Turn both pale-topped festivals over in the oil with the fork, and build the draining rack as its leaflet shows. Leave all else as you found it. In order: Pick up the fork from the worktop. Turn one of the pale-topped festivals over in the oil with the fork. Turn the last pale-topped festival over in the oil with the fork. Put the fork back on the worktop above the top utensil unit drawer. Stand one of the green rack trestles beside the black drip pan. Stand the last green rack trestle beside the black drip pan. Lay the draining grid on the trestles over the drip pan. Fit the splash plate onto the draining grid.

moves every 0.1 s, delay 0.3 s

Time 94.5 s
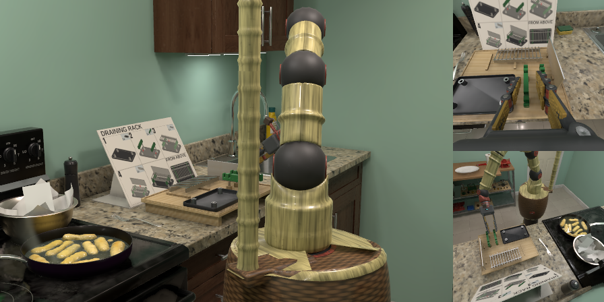C511 R520611741433560543554500584036e555493639

hold
hold
R499498498
hold
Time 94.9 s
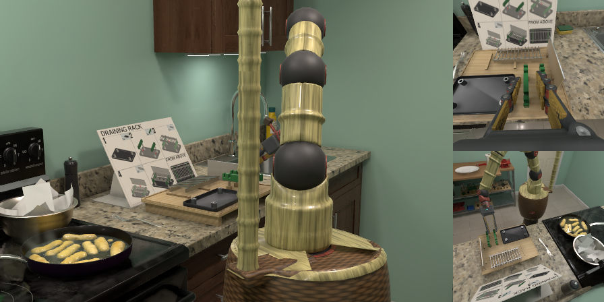C511 R520611741433561543554500584036e555493640

R499498498
R499498498
hold
hold
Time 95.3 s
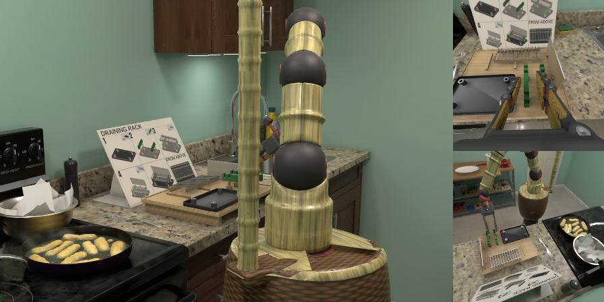C511 R519611741433561543554500584036e555493639

R495503499
R491507500
R489511501500499500500
R490510501
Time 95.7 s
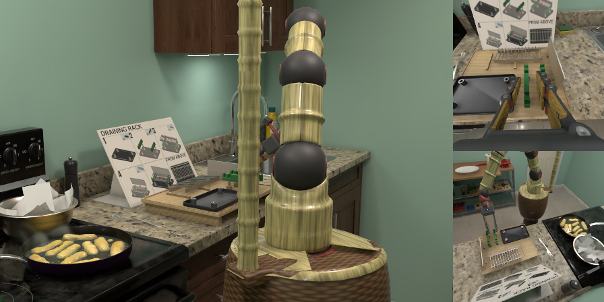C511 R519611741433560543554500584036e554493640

R492511500
R495511499
R497512498
R499512498
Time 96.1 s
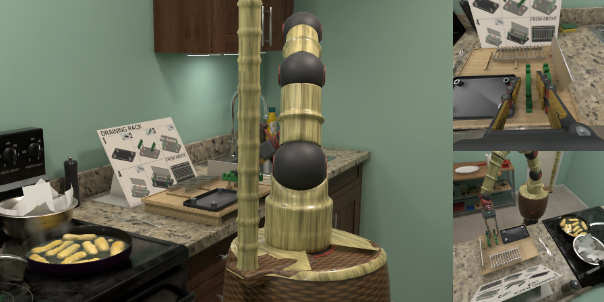C511 R515617742433561542553500585036e553496643

R500508499
hold
hold
hold
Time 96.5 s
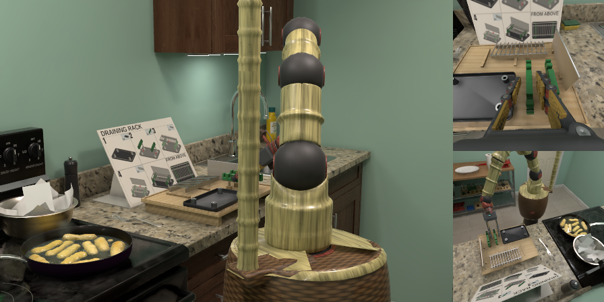C511 R514622742433561542553500585036e553499646

R499498498
hold
hold
hold
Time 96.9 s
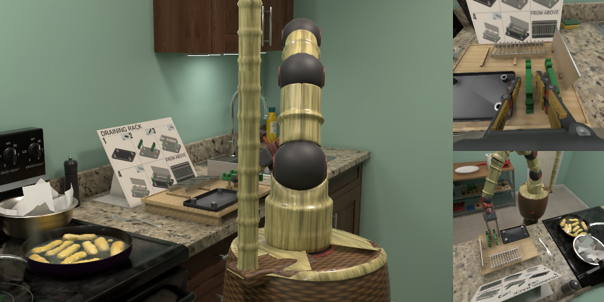C511 R514622742433560543554500584036e553499646

R500498498501500500464
hold
R500498498500500500500
hold
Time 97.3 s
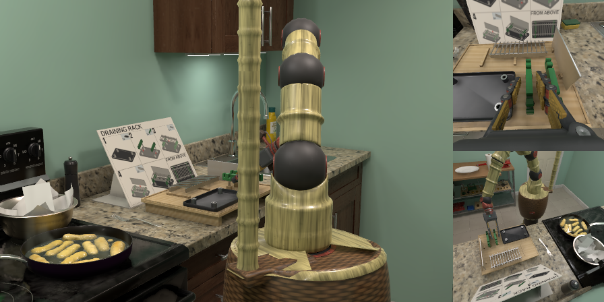C511 R514622742433560543554500584036e553499646

hold
hold
hold
hold
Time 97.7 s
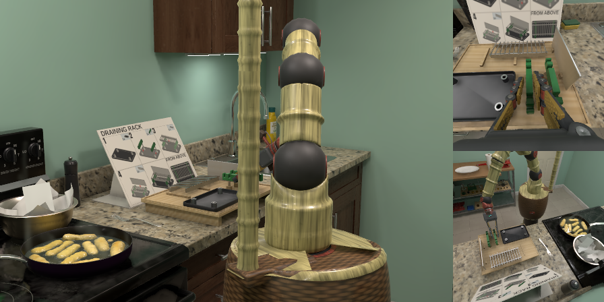C511 R514622742433560543554500584014e553499646

hold
hold
R500490499
R499477498
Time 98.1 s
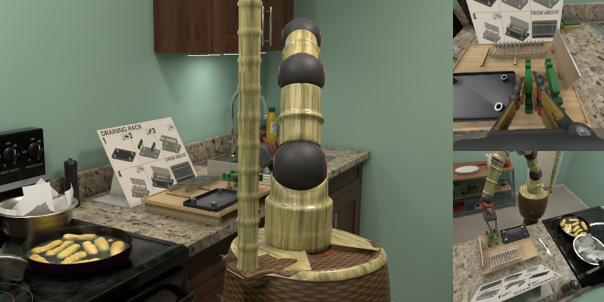C511 R514622742433560543553500584013e553499646

R494469489
R486471473
R478481460
R473491454
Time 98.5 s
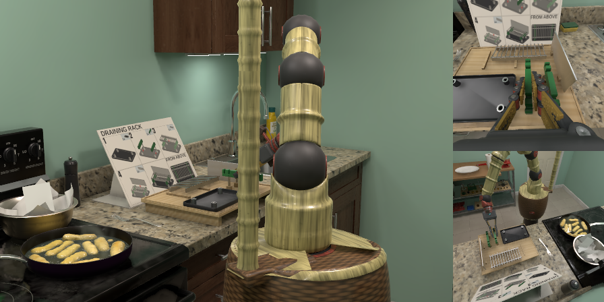C511 R513615741433560543554500584013e552495641

R472497452
R472500452
R472499451
R472498451
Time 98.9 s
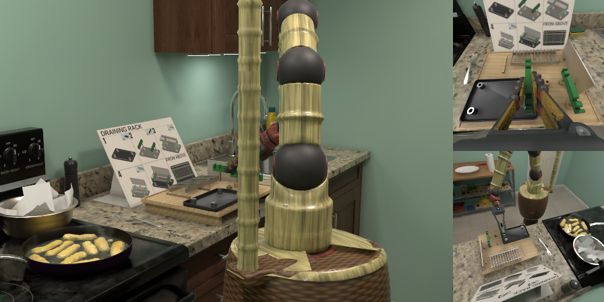C511 R503611723433560544554499584013e546486628

R474498452
R475500455
R480503464
R487507476
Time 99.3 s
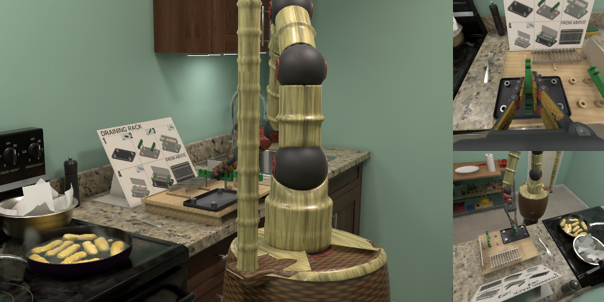C511 R491611703433560543554499584013e541481616

R493507487
R498505494
hold
R501499498
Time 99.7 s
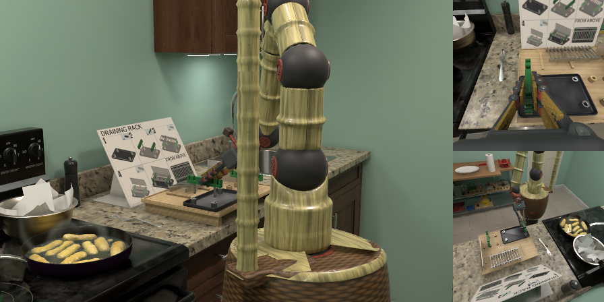C511 R484613692433560543554499584013e538481611

hold
hold
hold
hold
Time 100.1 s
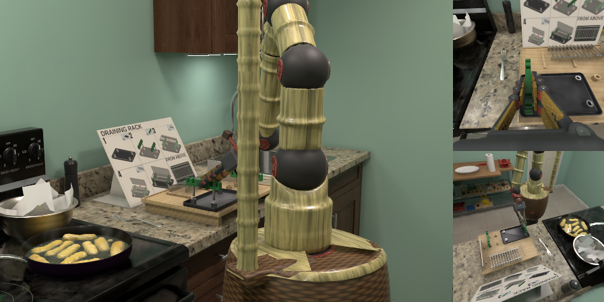C511 R484614692433560543554500584013e538481611

hold
R501498500
hold
R501499500
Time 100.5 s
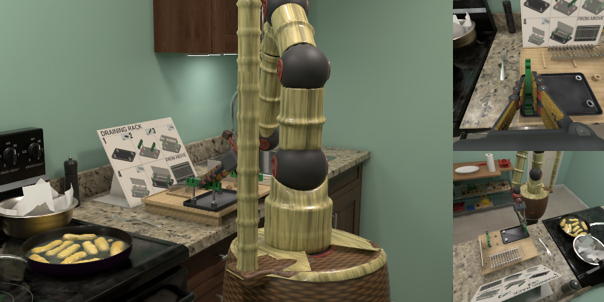C511 R484614692433560543554500584013e538481611

hold
hold
hold
R501499499
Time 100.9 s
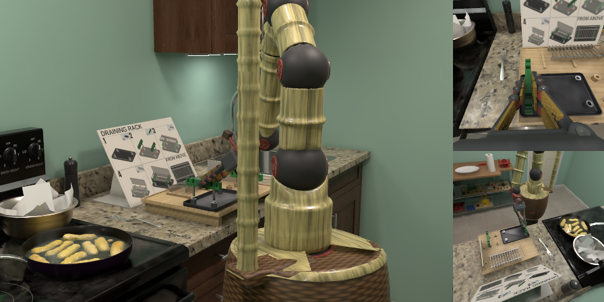C511 R484614692433560543554500584013e538482611

R501501500
R501504501
R501505501
R501504500
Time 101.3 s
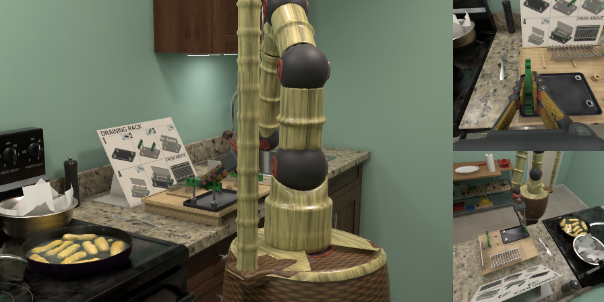C511 R485615692433560543554500584013e538482612

R501503499
R501504499
R501505500
R501504500
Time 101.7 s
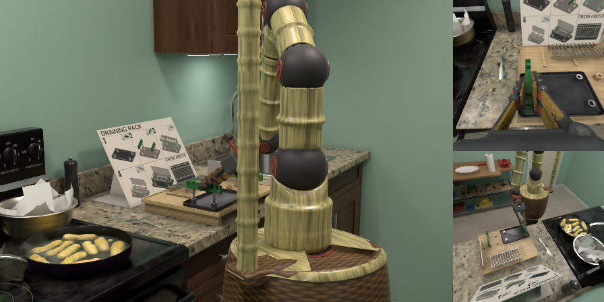C511 R485617693432560542553500585013e538483614

R501504500
R501504500
R501504500
R501504500
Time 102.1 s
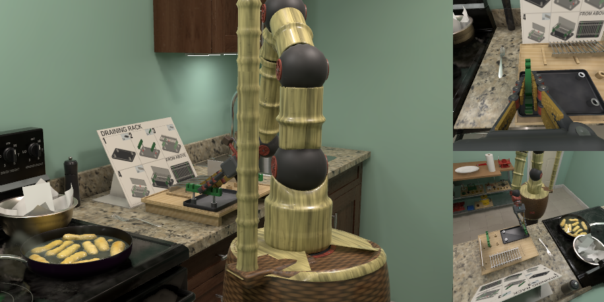C511 R485620693432560542553500585013e538485616

R501504500
R501505500
R501507500
R500499500500500500500
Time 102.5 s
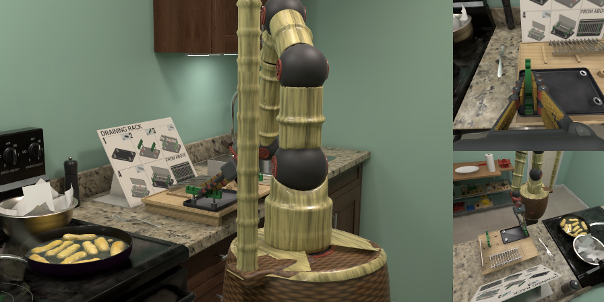C511 R485621693432560543553500585013e538486617

R501499500
hold
hold
hold
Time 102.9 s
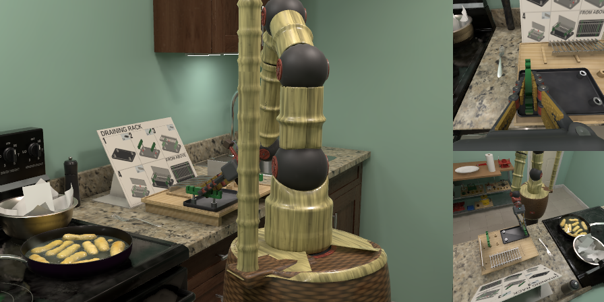C511 R485621693432560543553501585013e538486617

R501499499500500499500
R501498499500500500500
hold
hold
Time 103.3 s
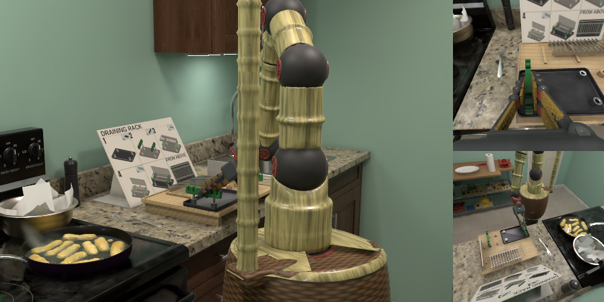C511 R485621693432560543553500585013e538486617

hold
R501498499500500500523
hold
R501499499500500499500
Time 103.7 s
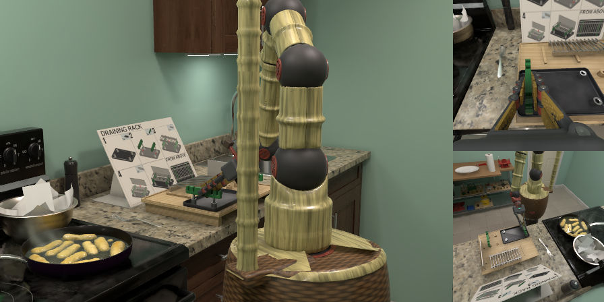C511 R485621693432560543553501585013e538486617

hold
hold
hold
hold
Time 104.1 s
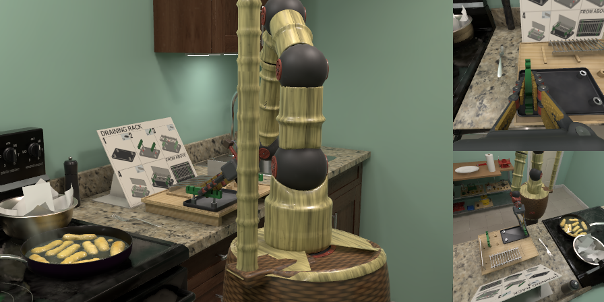C511 R485621693432560542553500585015e538486617

hold
hold
hold
hold
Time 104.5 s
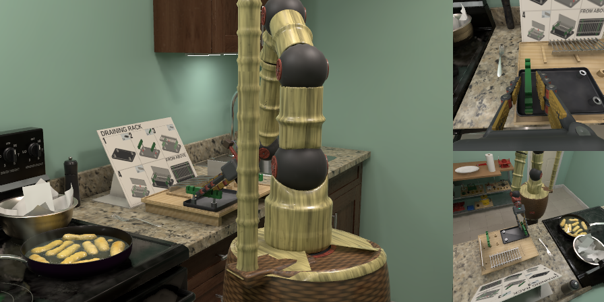C511 R485621693432560542553500585036e538486617

hold
R500498499
R502490498
R504479497
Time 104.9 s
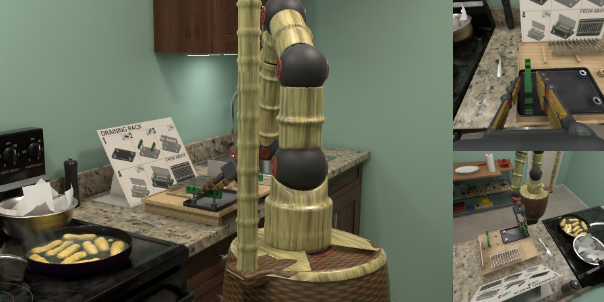C511 R485621693432560542553500585036e538486617

R511470503
R519468514
R524475528
R527488538500500500500
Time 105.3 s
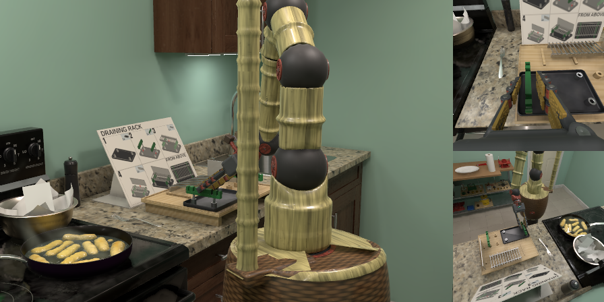C511 R487614693433560543554500584036e539482612

R528497543
R528499544
R528497542501501501500
R528496541
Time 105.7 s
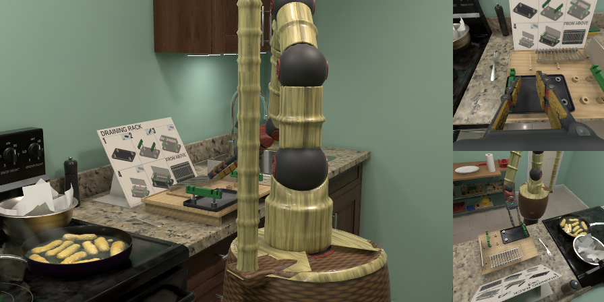C511 R497609707432560542553500585036e544481618

R527497541
R527497542
R527498541501501500500
R526497541
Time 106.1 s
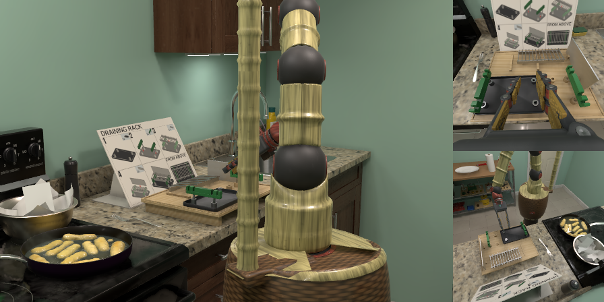C511 R509608725432560543553501585036e550486629

R525498539
R523499535
R518502527501501500500
R511505517
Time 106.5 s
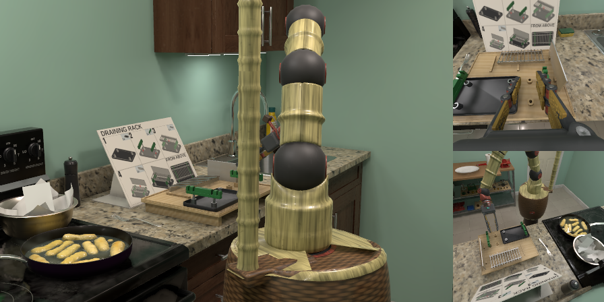C511 R521608743432559543554501584036e555493640

R505505508
R502502502
hold
R500498499
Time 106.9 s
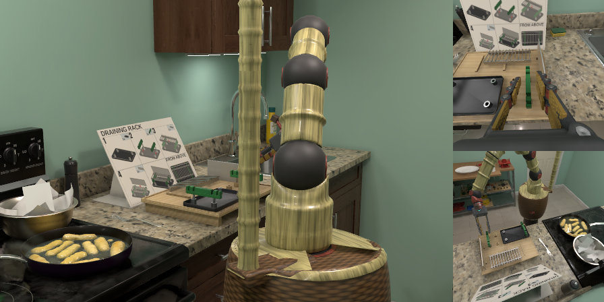C511 R526611752432559543554501584036e558498646

hold
R500499499
hold
hold
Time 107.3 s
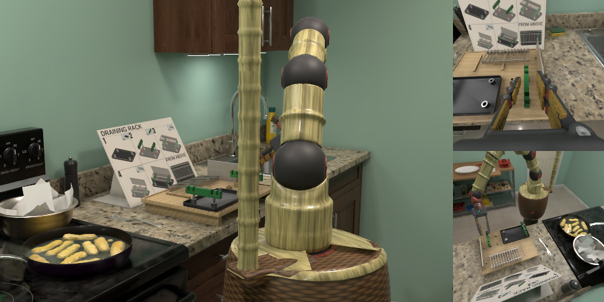C511 R527611752432559544554500584036e559499646

hold
hold
hold
R499497498
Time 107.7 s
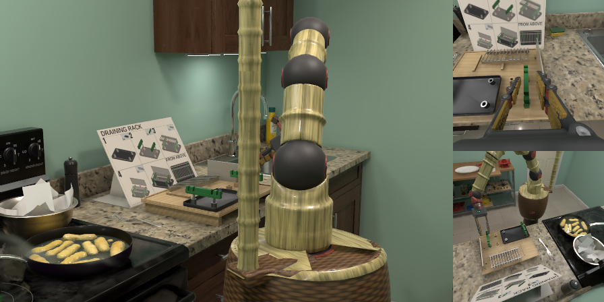C511 R527611752432559544554500584036e559499646

hold
hold
hold
R495503499
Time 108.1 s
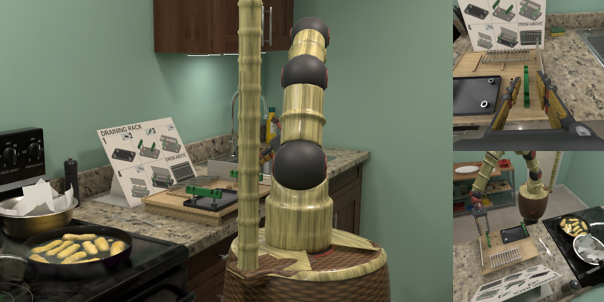C511 R526611752432559544554500584036e559498646

R491508500
R489512500
R489511501501499500500
R492511500
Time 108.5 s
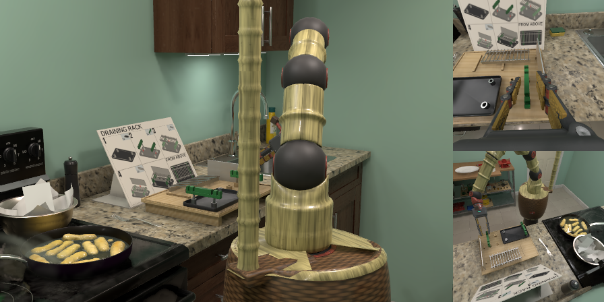C511 R525613753432559544554500584036e558500647

R495511499
R498512498
R499512498
R500507499
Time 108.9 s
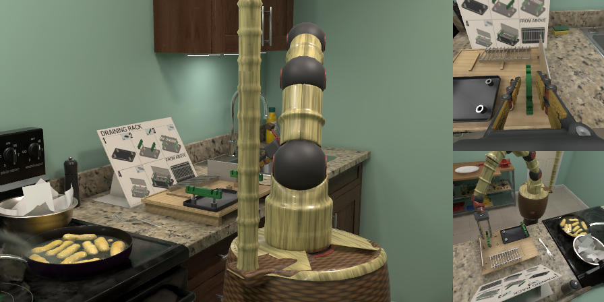C511 R521618753432559543553500585036e557503650

R500502499
R500498499500500500500
hold
hold
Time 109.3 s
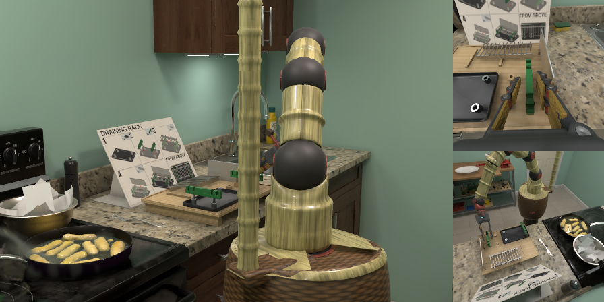C511 R521622754432559543553500585036e557505651

hold
R500498498500500500464
hold
hold
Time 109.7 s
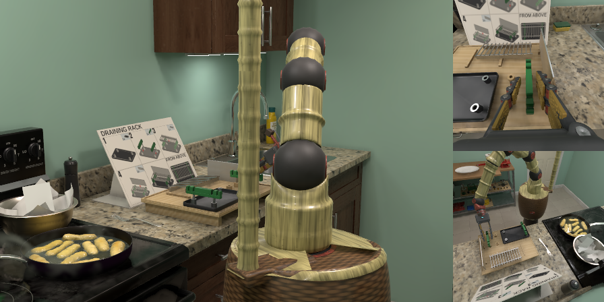C511 R521622753432559543553500585036e557505651

hold
R499498499
hold
hold
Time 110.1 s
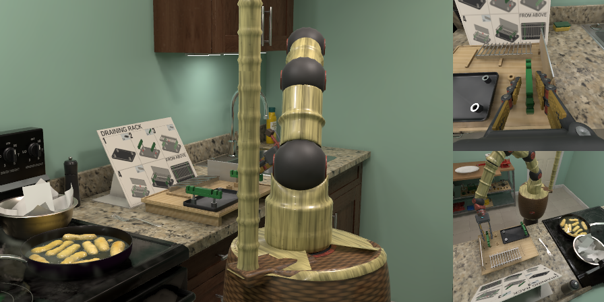C511 R521622753432559543553500585029e557505651

R500498498
hold
hold
R500496498
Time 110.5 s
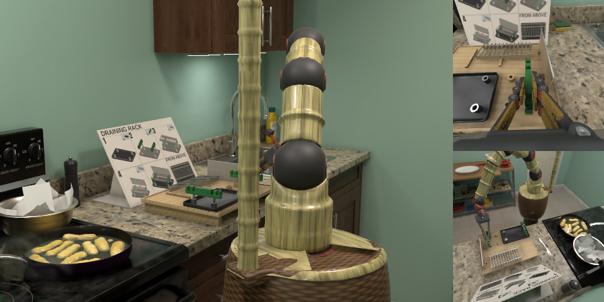C511 R521622753432559543553500585014e557505651

R500485498
R498472495
R492468484
R484474470
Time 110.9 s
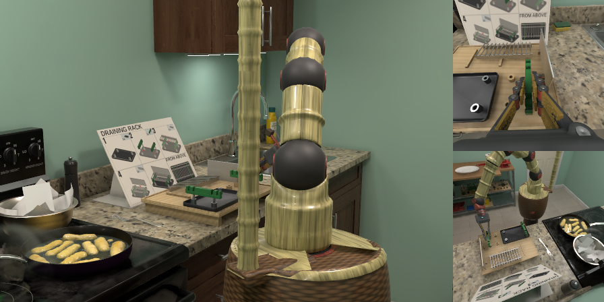C511 R521621753431559543553500585013e557504651

R477486459
R475494455
R476500457
R479501463
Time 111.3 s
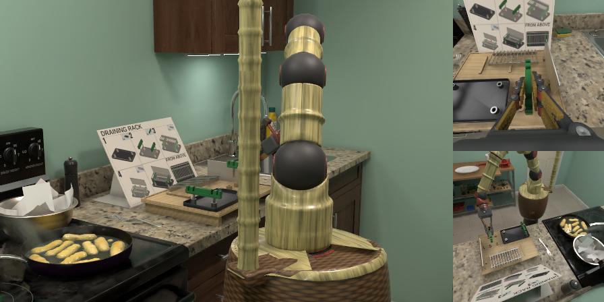C511 R515611743432559544554499584013e553494640

R485505473
R491508483
R496506491
hold
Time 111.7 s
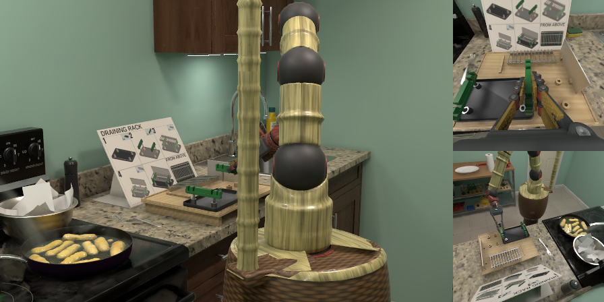C511 R507612728432559544554500584013e549489632

hold
hold
R499498498
hold
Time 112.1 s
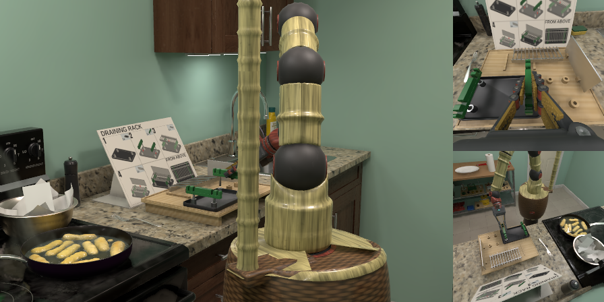C511 R506614726432559543553500585013e548490632

hold
hold
R500499499
R500501499
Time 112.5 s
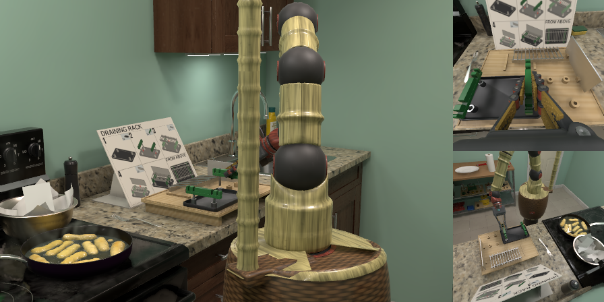C511 R505614726432559543553500585013e548490632

R500503499
R500504499
R499504499
R499504498
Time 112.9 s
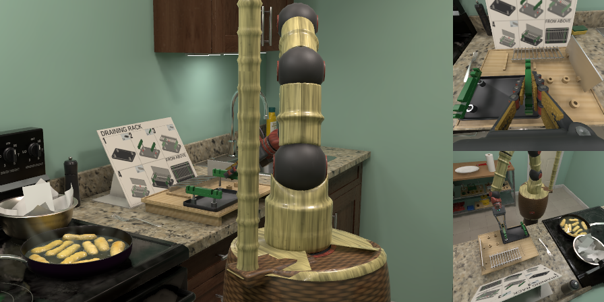C511 R506615726432559543553500585013e548491633

R500504498
R500505498
R500504499
R500504499
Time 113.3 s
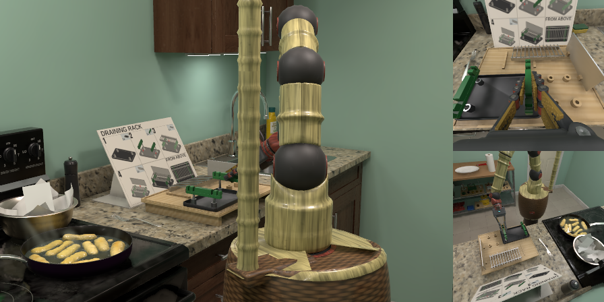C511 R505618726432559543553500585013e548492635

R500504498
R499504498
R499504498
R499504498
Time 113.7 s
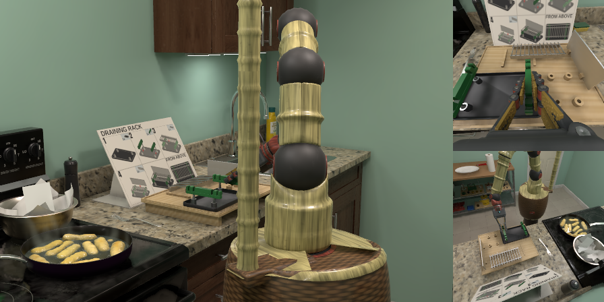C511 R506620726432559543553500585013e549494636

R500505498
R500506498
R499507498
R499499499
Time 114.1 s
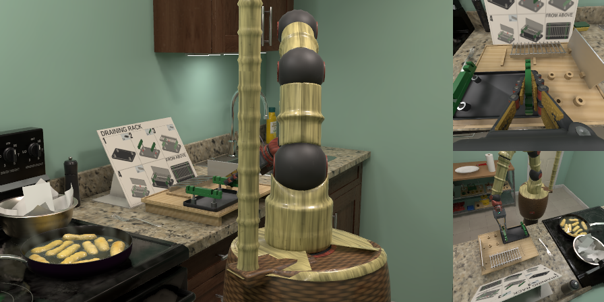C511 R506621726431558544553500585013e549495637

hold
hold
R500499498
hold
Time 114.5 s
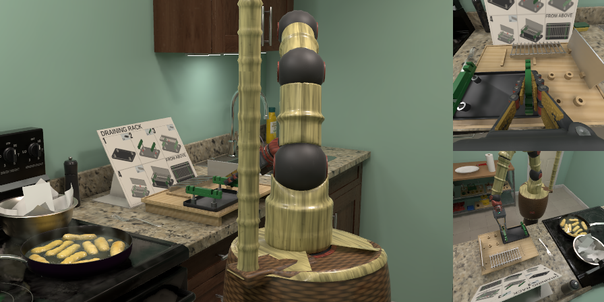C511 R505621727431558543553500585013e549495637

hold
R499499498500500499540
R499499498500500499540
R500499498500500500540
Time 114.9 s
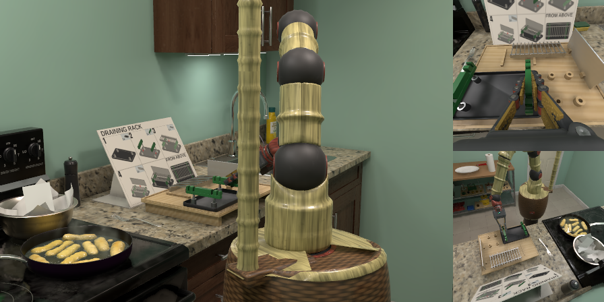C511 R505621726431558543553500585013e549495637

R500499498500500500540
R500498498500500500540
R499497498500500500540
R499498498500500500540
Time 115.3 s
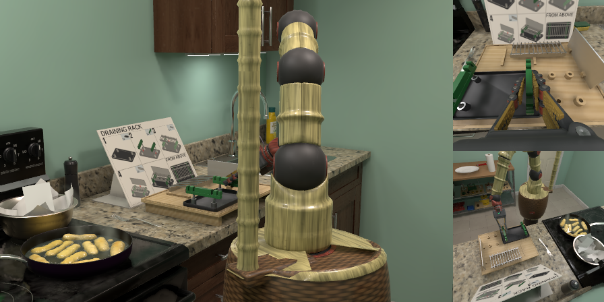C511 R506622726431558543553500585025e549495637

R500498499500500499540
R500498499500500500540
R500498499500500500540
R500499498500500500540
